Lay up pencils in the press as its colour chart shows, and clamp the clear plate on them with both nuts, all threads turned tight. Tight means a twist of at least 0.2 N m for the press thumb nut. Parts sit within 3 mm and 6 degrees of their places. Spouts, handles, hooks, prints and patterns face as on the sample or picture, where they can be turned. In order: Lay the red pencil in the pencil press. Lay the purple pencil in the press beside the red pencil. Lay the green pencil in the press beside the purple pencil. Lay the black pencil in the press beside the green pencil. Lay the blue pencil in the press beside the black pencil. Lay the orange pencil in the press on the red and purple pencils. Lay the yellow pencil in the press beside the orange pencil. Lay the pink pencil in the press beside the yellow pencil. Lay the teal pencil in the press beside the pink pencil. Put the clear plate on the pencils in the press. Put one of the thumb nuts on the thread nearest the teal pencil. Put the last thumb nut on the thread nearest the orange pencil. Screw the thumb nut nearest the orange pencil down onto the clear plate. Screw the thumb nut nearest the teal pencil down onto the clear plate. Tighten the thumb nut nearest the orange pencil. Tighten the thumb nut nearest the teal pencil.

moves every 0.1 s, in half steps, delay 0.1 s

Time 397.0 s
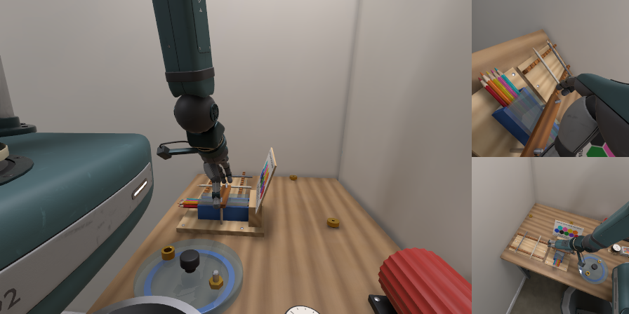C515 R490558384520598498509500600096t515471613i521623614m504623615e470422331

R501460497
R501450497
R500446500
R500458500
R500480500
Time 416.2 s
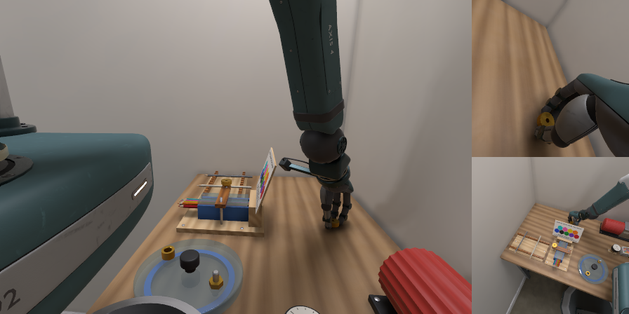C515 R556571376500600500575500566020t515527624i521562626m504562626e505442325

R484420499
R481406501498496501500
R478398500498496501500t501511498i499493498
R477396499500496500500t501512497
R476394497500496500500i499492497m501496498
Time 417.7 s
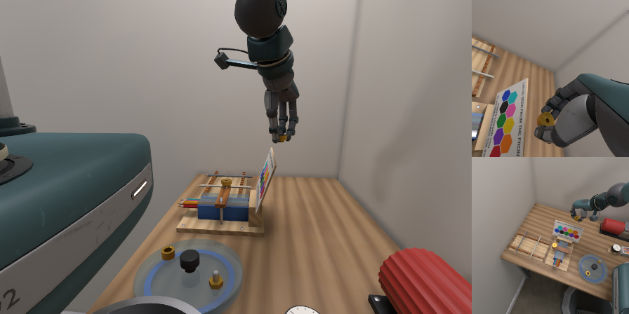C515 R519521374502600499558500582019t515528624i521562625m504562625e468405300

R418558500499486503500
R428574501499486503500
R432584500501486502500
R434584499501488502500
R443574498501490502500
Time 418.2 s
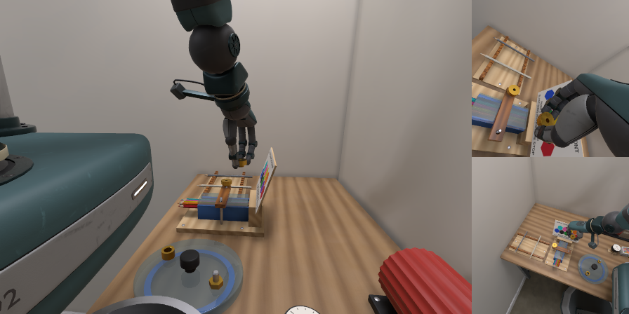C515 R498536374501600500546500589019t515528624i521562625m504562625e467408307

R456556499501492502500
R474530501
hold
hold
hold
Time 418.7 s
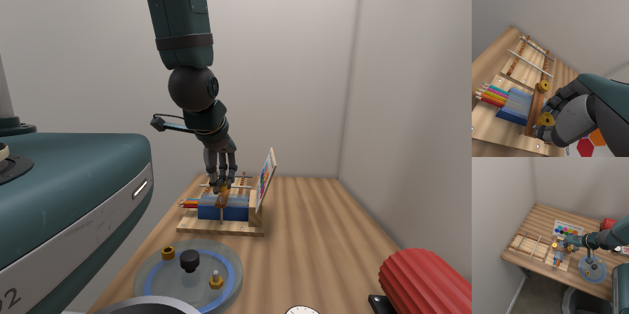C515 R489549373500600500541500591019t515528624i521562625m504562625e469413318

R500512500
R499522498t501510498i499494498m500497499
R499522498t500509498
R498516501t500508498i500495498
R500514500i500495499
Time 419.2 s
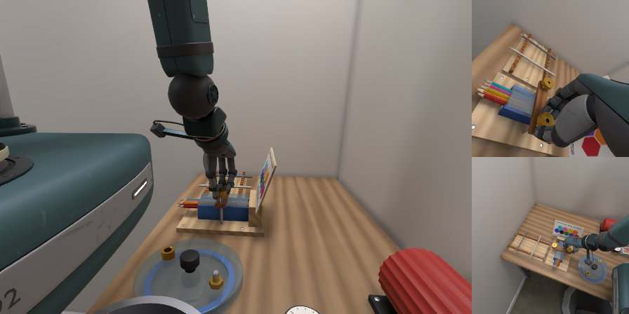C515 R489552373500600500541500591020t515527625i521562625m504562625e470415321

R500512500t501507498
Ri499496499m500497499
Rt502507499
R499502498
hold
R499502498501502502500
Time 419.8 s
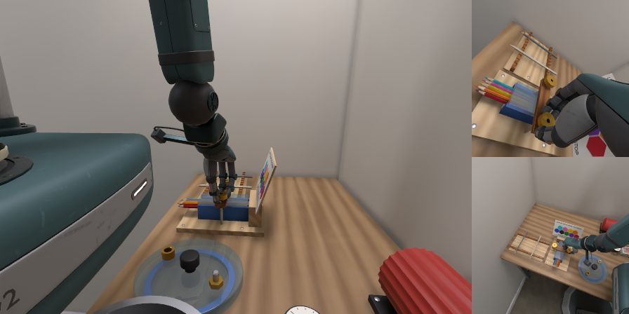C515 R489554373500600500541500591020t514527625i521562625m504563625e471417323

R501502497503510505500
R501502497505518511500
R502502496509526516500
R502500496510528518500
R502500496509524516500
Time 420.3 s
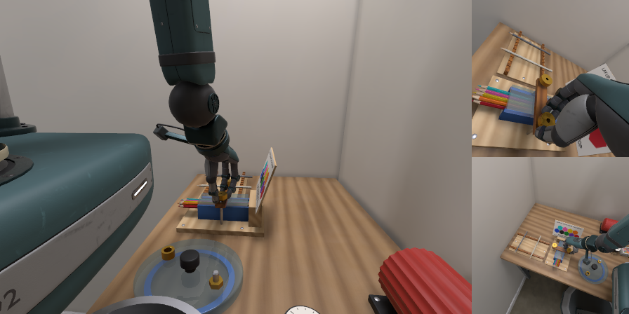C515 R489554373492599506553499585020t514528625i521562625m504563625e472417323

R502502496508520512500
R502502496505512507500
hold
hold
Rt502505499i500497499m500498499
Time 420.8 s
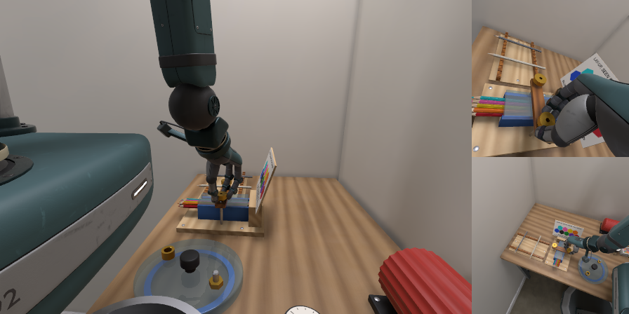C515 R489554373486598512563500578020t514528625i521563625m504563625e473417323

Rt500502500i500499500m500499500
Rt500499500i500501500m500501500
Rt500497500i500503500m500503500
R500500500t500495500i500505500m500505500
Rt500489500i500514500m500511500
Rt501492500i500511500m500511500
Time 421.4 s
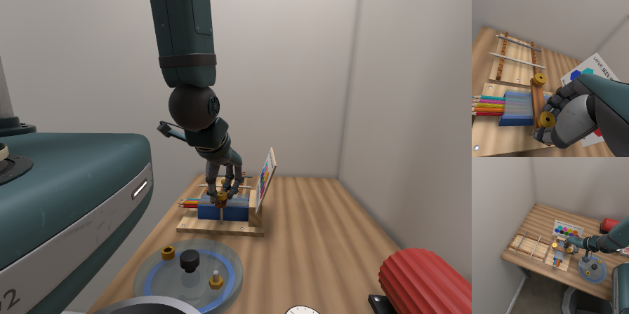C515 R489554373486598512563500578029t514524625i521568626m504567625e473418323

Ri500506500m500507500
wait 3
Rt500501500
R500498500
R500490500
R499478498
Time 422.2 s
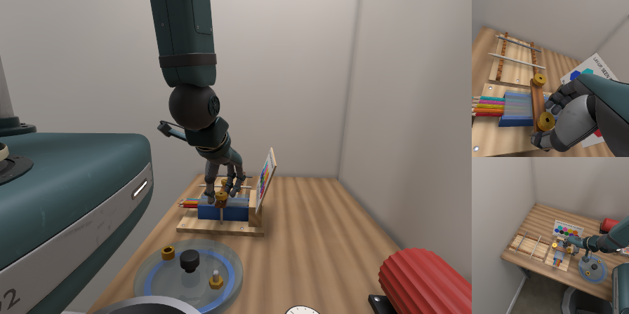C515 R489554373486598512563500578043t515518625i521576626m504576625e473417323

R499464498
R499458498
R500472500
R500490500
hold
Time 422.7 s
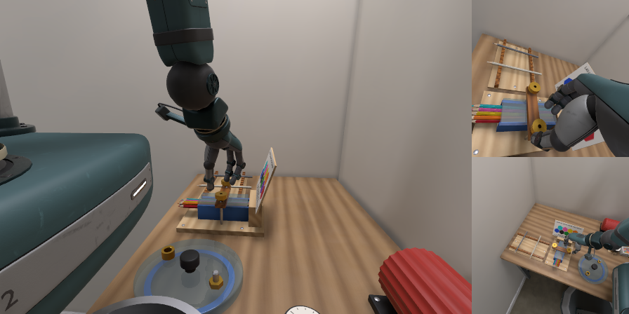C515 R489546373486598512563500578043t515518625i521576626m504576625e469412316

hold
Ri500501500
Rt515507500i500509500m500505501
Rt540526493i502532495m500521503
Rt551547478i504553483m500547497
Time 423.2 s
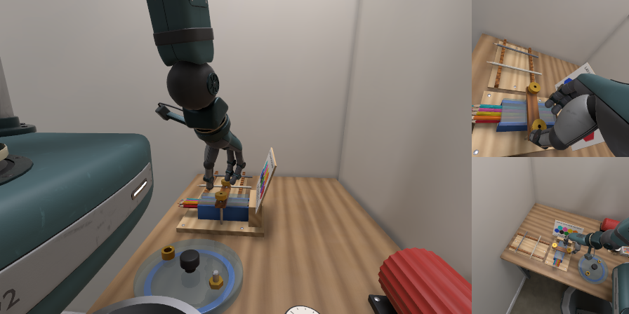C515 R489546373486598512563500578044t524521625i521582626m504579626e469412316

Rt536562461i505550476m501559484
Rt501564455i503530481m501547480
Ri501512489
Rt488517488i501507493m500511491
Rt494501502i501500500m500498501
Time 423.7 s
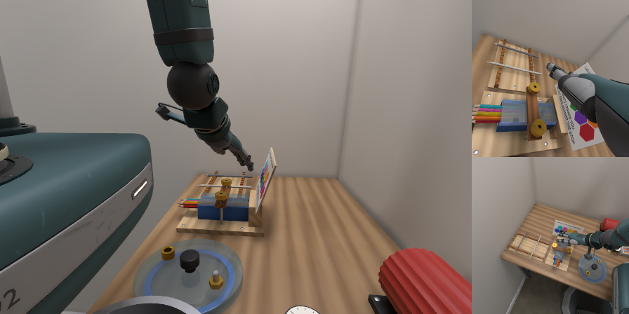C515 R489546373486598512563500578026t561601575i526639602m504646609e469412316

Rt496492511i502490509m500451519
Rt489486516i502476518m501403498
Rt480481515i502479515m501406457
Rt478485509i501481511m499445442
Rt487491503m500486462
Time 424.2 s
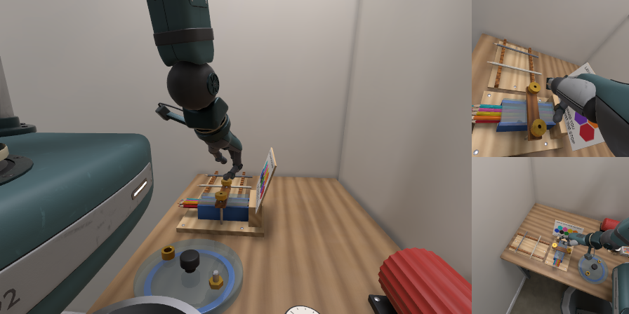C515 R489546373486598512563500578000t543585593i529618617m505544591e469412316

Rt494497499
Rt499497501m500500493
R502498499498496497500t500497501m500501495
R512490497484468480500t500498501
R523482491468438461500
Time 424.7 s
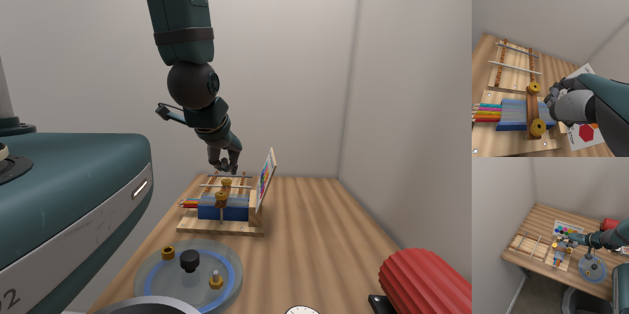C515 R490546373488599509560500580000t533578595i529610621m505540564e469412316

R529474490457422459500t499500500
R529470492452418465500
R526470499448416473500
R524472503448414480500
R522478507449412486500
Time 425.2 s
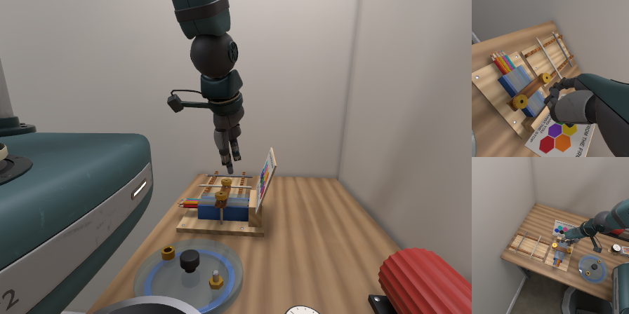C515 R498539370526593474495528596000t533578595i529610621m505540564e467409311

R520484511452410494500
R513492515457408498500
R507500517462404502500
R501508519470402501500
R495510518478400503500
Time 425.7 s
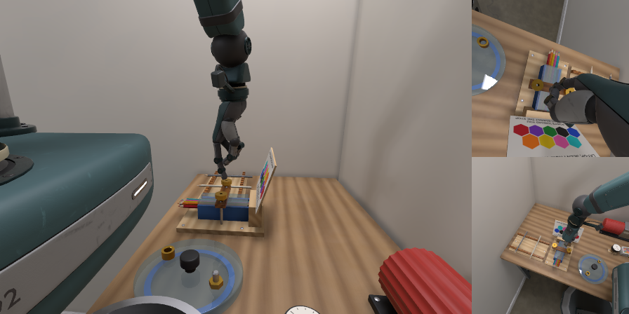C515 R503536374555580476433559545000t532578595i529610621m505540564e469413318

R487512516487400502500
R480514514494400502500
R475516512498398501500
R469514511500396500500
R466512511500396500500
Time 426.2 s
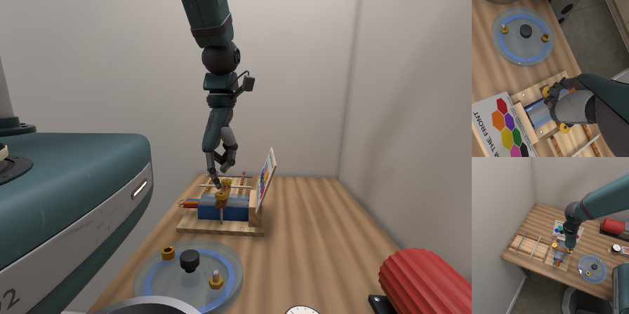C515 R498540380555580523426560469000t532578595i529610621m505540564e468416323

R468512510500404500500
R480508506500440500500
R492502503500478500500
hold
hold
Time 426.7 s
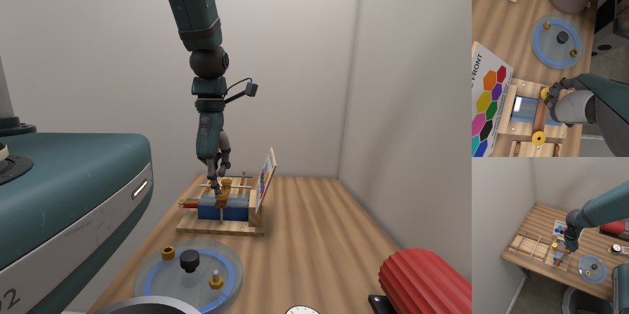C515 R492542383535580549454560435000t532578595i529610621m505540564e466415323

R500508500
R502514499500508500500
R513512494500548500500
R525510490502592499500
R529510485502616499500
R525508480503620498500i498503499
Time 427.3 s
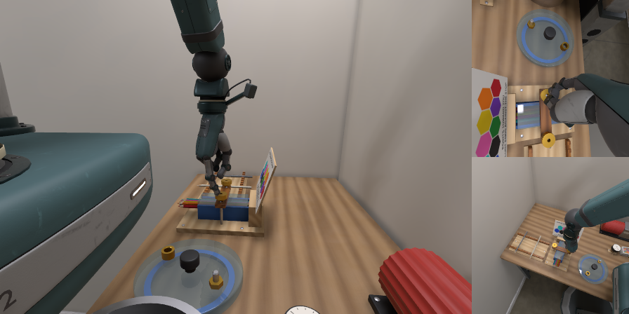C515 R495543381549581534435559453000t532578595i530608622m505540564e467417325

R521508474503620498500
R516508470503622498500
R509508470503622498500
R502508467503622498500i498503499
R495508467502622499500i497503499
